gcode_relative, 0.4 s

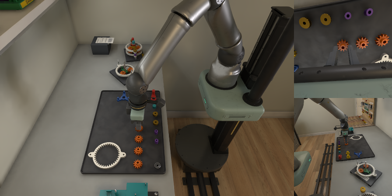R 472 296 41, 0 0 -100, 6 100 0, 24. Base. Camera 441 762 662, 0 -71 -71, -100 0 1

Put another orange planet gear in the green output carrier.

G91 G1 X-0.1 Y0.3 Z-11.6 A0.0 B0.0 C-0.1 S21.9
